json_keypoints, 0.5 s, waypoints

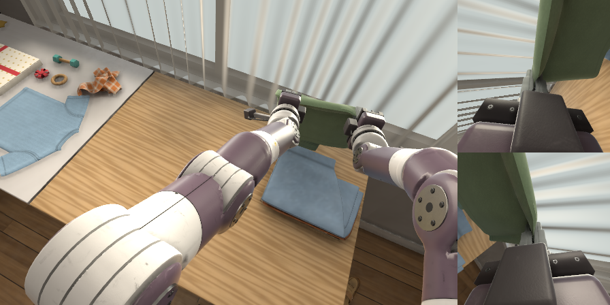R 759 -72 312, 93 11 -34, 34 5 94, 8. L 734 123 311, 93 12 -35, -35 -5 -94, 8. Base. Camera 154 78 847, 52 19 -83, 41 -91 5
{"right": {"points": [647.5, -85.6, 353.9, 754.5, -72.6, 299.3, 764.1, -71.2, 325.7]}, "left": {"points": [623.0, 108.7, 353.0, 729.7, 122.0, 297.8, 739.3, 123.3, 323.6]}, "base": [0.0, 0.0, 0.000]}

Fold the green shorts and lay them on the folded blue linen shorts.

{"right": {"points": [660.1, -112.7, 348.5, 769.5, -106.3, 298.0, 777.3, -105.7, 320.9]}, "left": {"points": [647.9, 83.1, 347.0, 756.9, 89.0, 295.6, 765.1, 89.5, 319.0]}, "base": [0.1, -0.1, 0.000]}
